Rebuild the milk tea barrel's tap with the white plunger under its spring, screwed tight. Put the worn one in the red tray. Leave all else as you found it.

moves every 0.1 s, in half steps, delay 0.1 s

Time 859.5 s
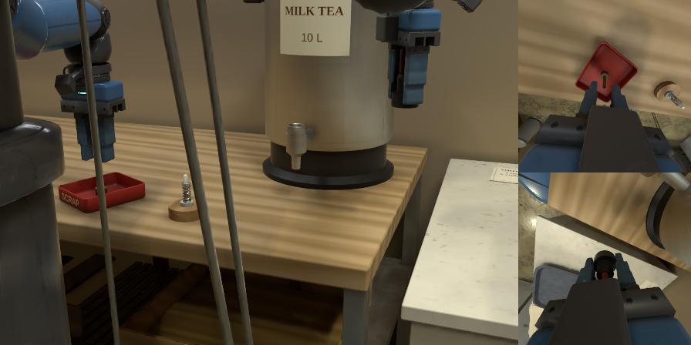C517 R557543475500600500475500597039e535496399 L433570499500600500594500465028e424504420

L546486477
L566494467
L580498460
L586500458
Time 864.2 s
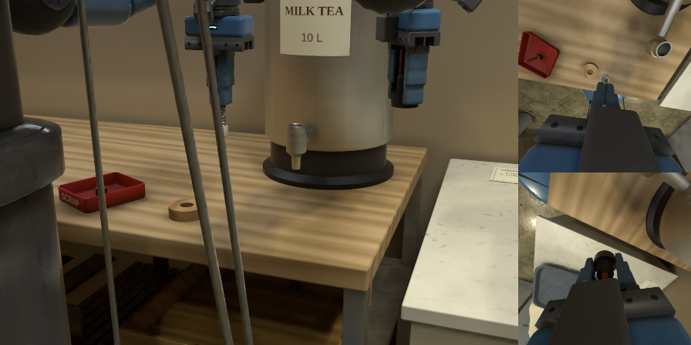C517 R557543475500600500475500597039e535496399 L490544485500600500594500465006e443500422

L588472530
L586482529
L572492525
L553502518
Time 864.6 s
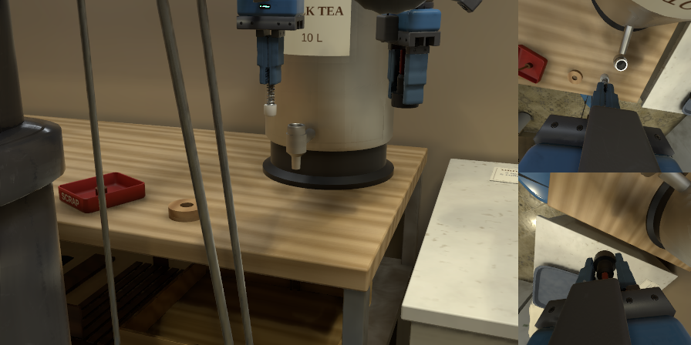C517 R557543475500600500475500597039e535496399 L507538491499600500594501465006e456491433

L531512510
L514518504
L504514502
hold
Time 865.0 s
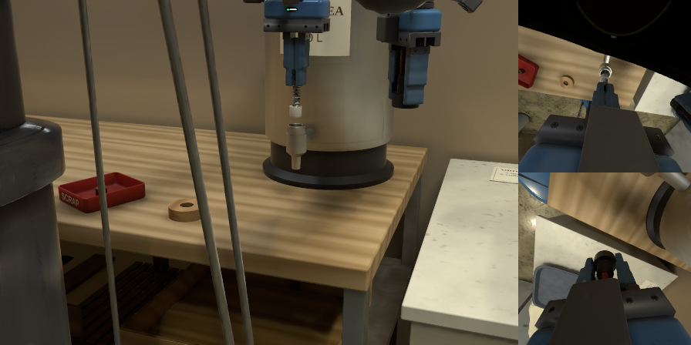C517 R558543475500600500475500597039e535496399 L518540494500600500594500465006e462486437

hold
hold
hold
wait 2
L499504497
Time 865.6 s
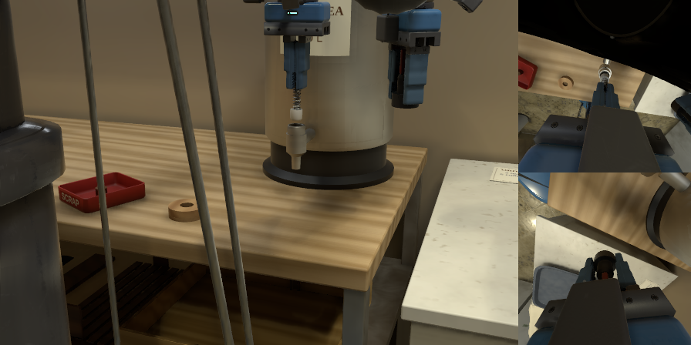C517 R557543475500600500475500597039e535496399 L518541494500600500594500465006e462486437

L499510497500502500500
L500514500
L500514500
L500512500
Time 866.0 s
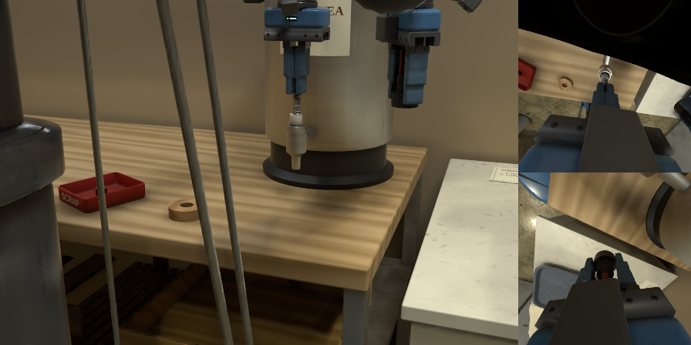C517 R557543475500600500475500597039e535496399 L518543494500600500593500464006e462486437

L500512500
L500510500
hold
hold
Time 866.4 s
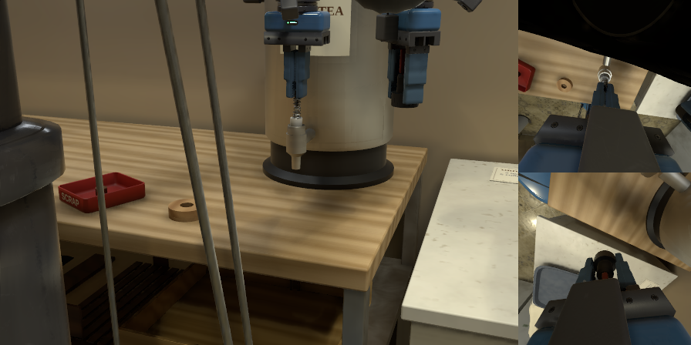C517 R557543475500600500475500597039e535495399 L518544494500600501593500464006e462485437

L498516499
L498522499
L498526499
L499532497
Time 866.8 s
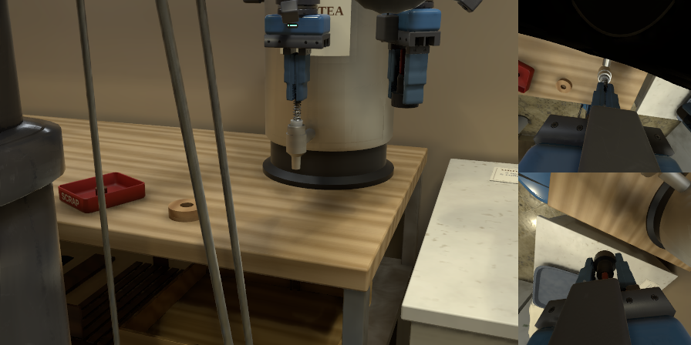C517 R557543475500600500475500597039e535495399 L518546494500600501593500464006e462485437

L499536497
L496536498
L496534498
L496532498
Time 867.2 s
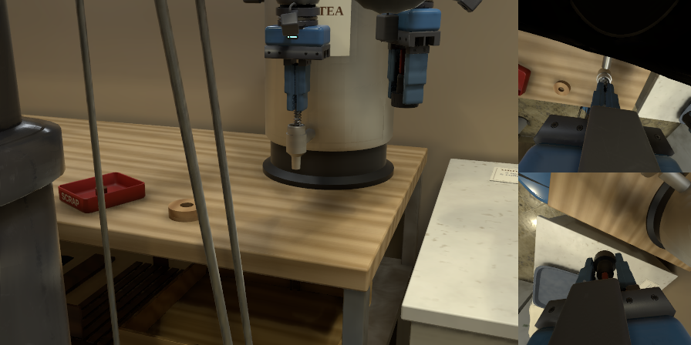C517 R557543475500600500475500597039e535496399 L518550494500600501593500464006e462485437

hold
hold
hold
L496510498
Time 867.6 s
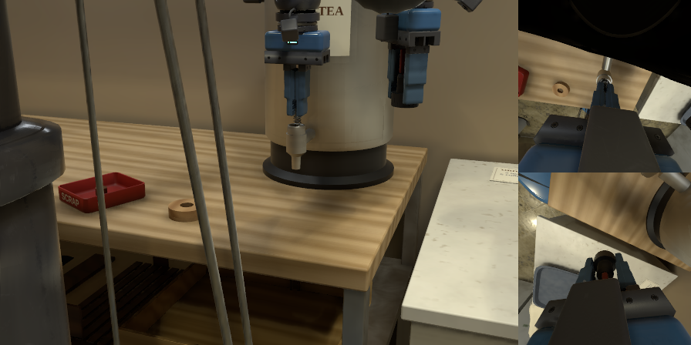C517 R557543475500600500475500597039e535496399 L518552494500600501593500464006e463485437

L496506498497500501522
L496504498
hold
hold
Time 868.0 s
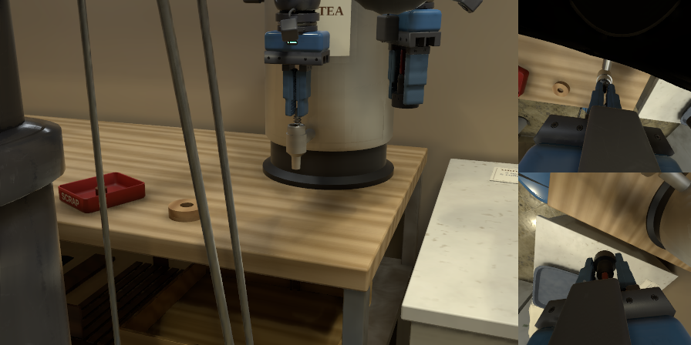C517 R557543475500600500475500597039e535496399 L518552494500600500593500464017e462485437

hold
hold
hold
hold
L500486500
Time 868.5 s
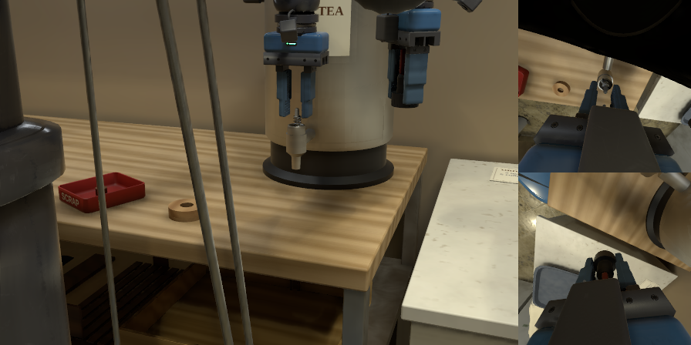C517 R557543475500600500475500597039e535496399 L517552494500600500593500464028e462485437

R497500501500502500500 L498470499
R487500505500506500500 L493466501
R473498511500510500500 L483470503
R455498521500516500500 L463482509
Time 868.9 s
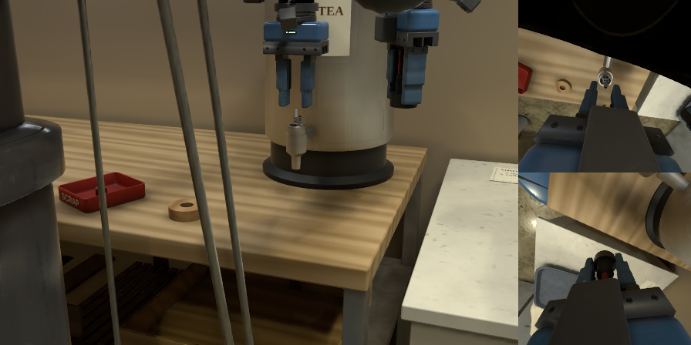C517 R557543476500600500476500597039e534495400 L517548494500600500593500464028e462486437

R437500530500524500500 L440494514
R424500535500530500500 L422500521
R416498538500532500500 L408502523
R414498542502532501500 L403502523
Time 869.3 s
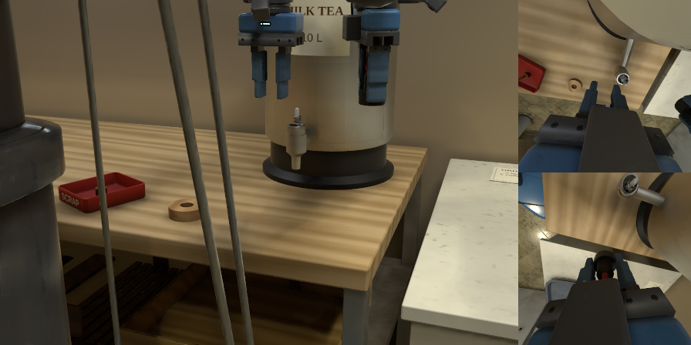C517 R544543482500600500494500600039e530494404 L505545497500600500593500464028e454490435

R415500540502532501500 L403502523
R424498535499530502500 L405500524
R437498530499526502500 L408500523
R455498521502520501500 L415502522
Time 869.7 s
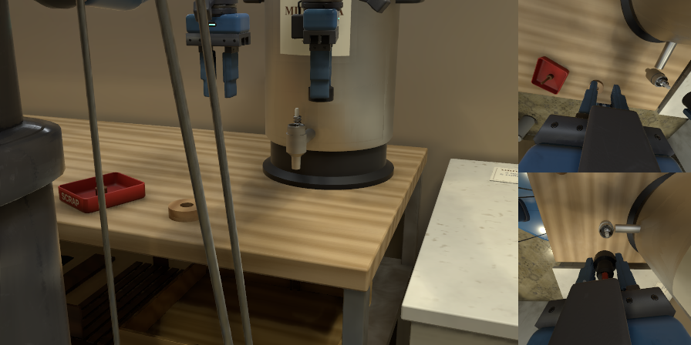C517 R527543490500600500516500599039e523489411 L486545502501600500593499464028e444495434

R470500512502512501500 L425502518
R486500507500506500500 L446500512
L467498509
L485498504
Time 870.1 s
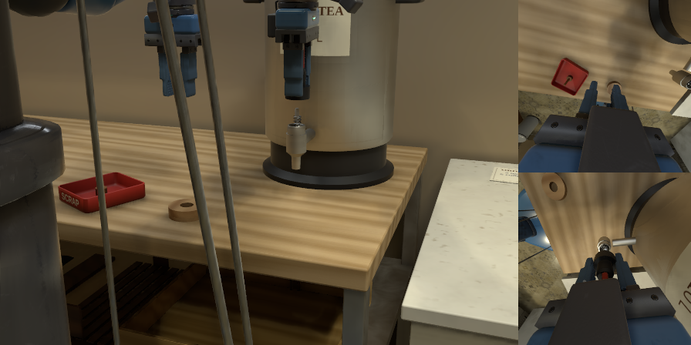C517 R518543494500600500529500596039e520486414 L467546507500600500593499464028e437497434

hold
hold
hold
hold
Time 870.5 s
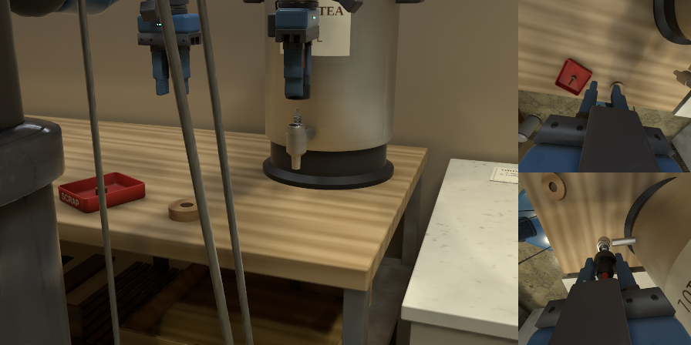C517 R518543494500600500529500596039e520486414 L465546508500600500593500464028e436497434

hold
hold
R498512499
R498526499
R498534499
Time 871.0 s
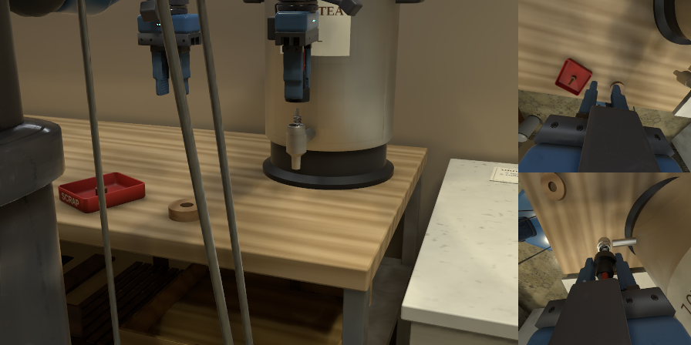C517 R518545494500600500529500596039e520486414 L465546508500600500593500464028e436497434

R500536500 L500500500
R500530500
R500520500
R500516500
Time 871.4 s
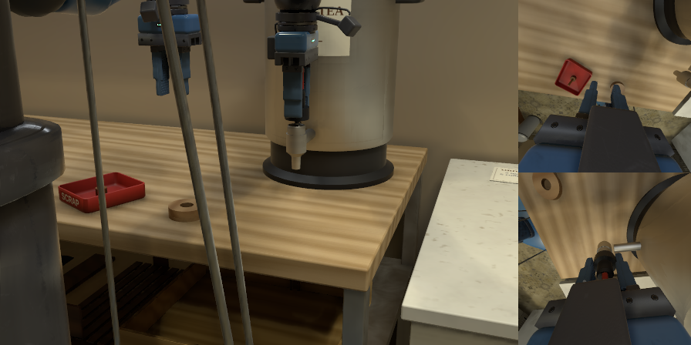C517 R518552494500600500529500596039e520486415 L465546508500600500593500464028e436497434

R501516498
R500516500
R500514500
R500508500
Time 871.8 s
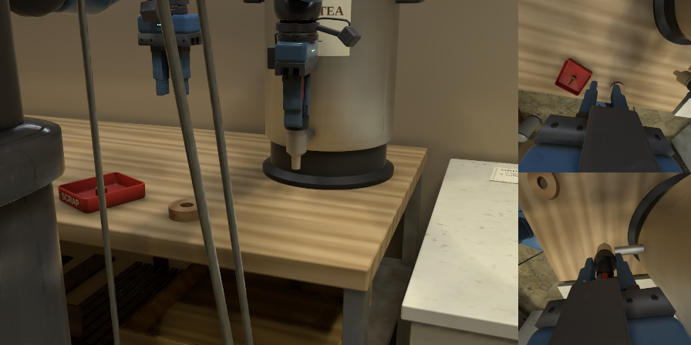C517 R518556494500600500529500596039e520486415 L465546508500600500593500464028e436497434

hold
hold
hold
R500504500500542500500
R500504500500586500500
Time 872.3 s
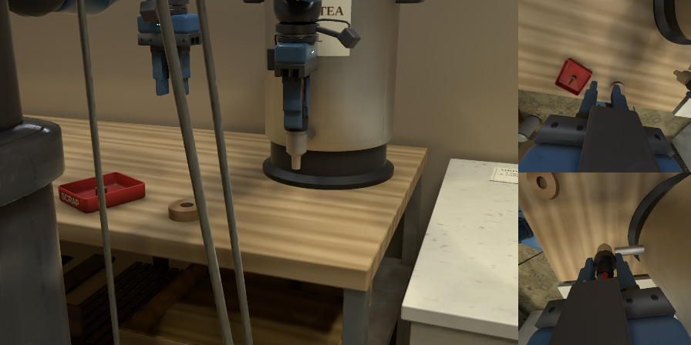C517 R518556494500600500529500596039e520485415 L465546508500600500593500464028e436497434

R500504500500600500500
R500504500500602500500
R500504500500602500500
R500504500502602501500
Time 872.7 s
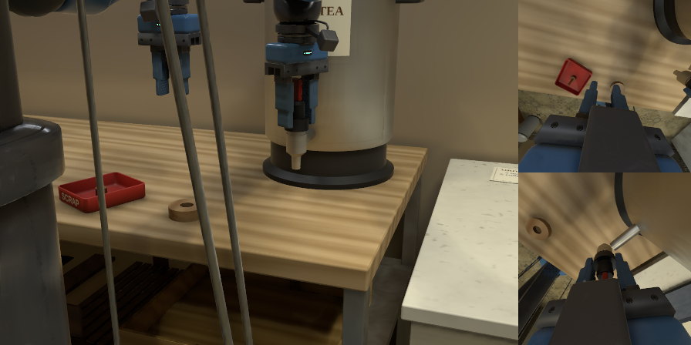C517 R518556494500600500578500563039e520485416 L465546507500600500593500464028e436497434

R500504500502602501500
R500504500500602500500
R500504500500602500500
R500504500500602500500
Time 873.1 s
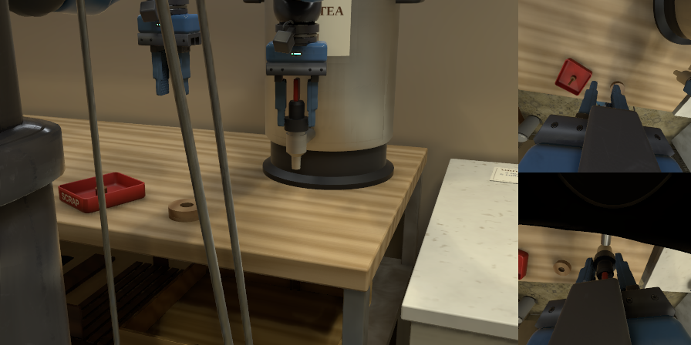C517 R518556494500600500598500481039e520486415 L465546508500600500593500464028e436497434

R500504500500602500500
R500504500500602500500
R500504500500602500500
R500504500502602501500
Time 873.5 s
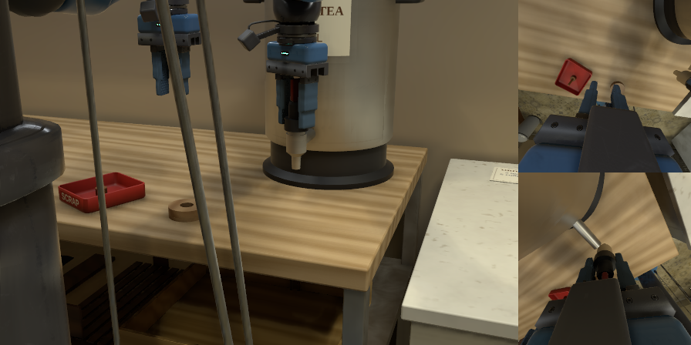C517 R518556494500600500557500418039e520485415 L465546508500600500593500464028e436497434

R500504500502602501500
R500504500500602500500
R500504500502602501500
R500504500502596501500
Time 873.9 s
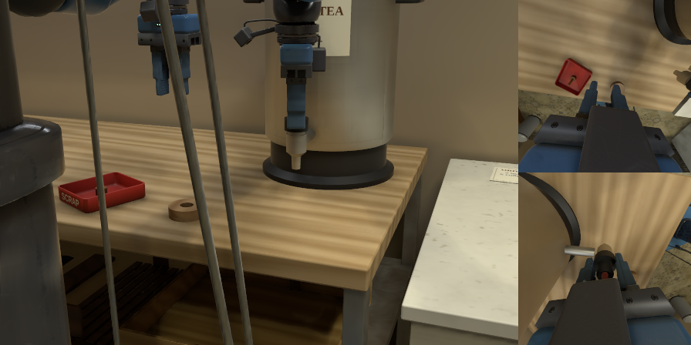C517 R518556494500600500484500401039e520485416 L465546508500600500593500464028e436497434

R500504500500560500500
hold
hold
hold
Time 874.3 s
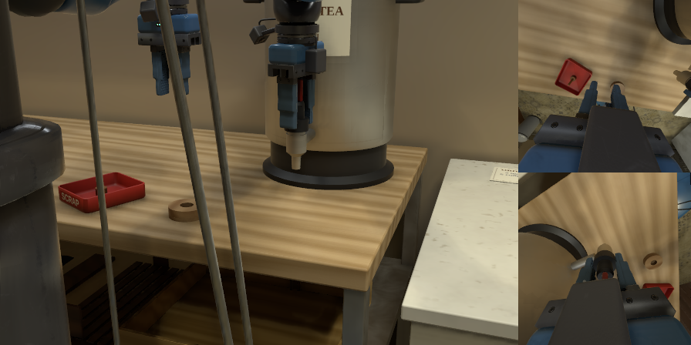C517 R518556494500600500442500418039e520485416 L465546508500600500593500464028e436497434

hold
hold
hold
R500504500500502500510
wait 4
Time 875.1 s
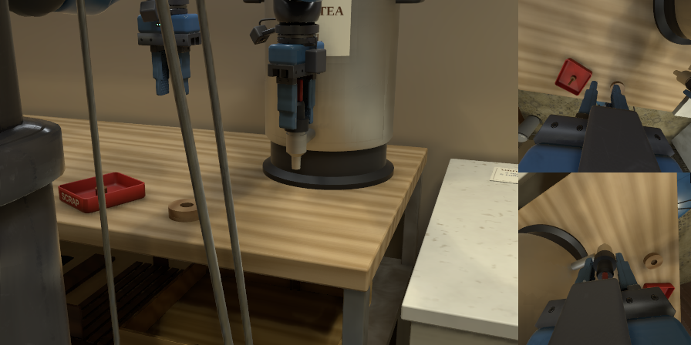C517 R518557494500600500442500419048e520485416 L465546508500600500593500464028e436497434

hold
hold
hold
R498498499500476500500
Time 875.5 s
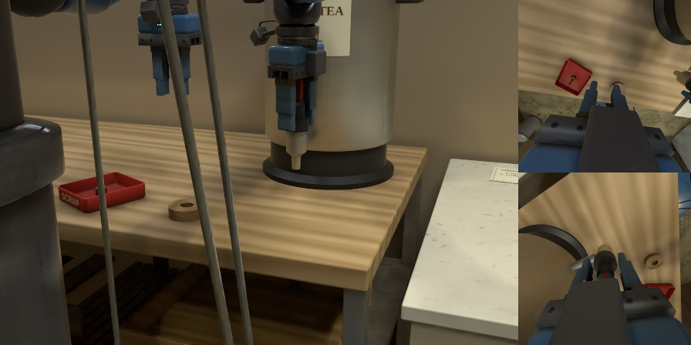C517 R518557494500600500442500419049e520485416 L465546508500600500593500464028e436497434

R498498499500432500500
R500498500500404500500
R500500500500396500500
R500500500500396500500
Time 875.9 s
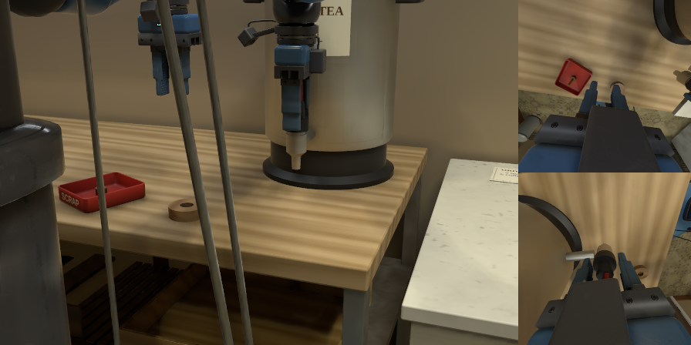C517 R517557494500600500482500402049e520486415 L465546508500600500593500464028e436497434

R501498498500396500500
R501498498500396500500
R500498500500394500500
R500498500500396500500
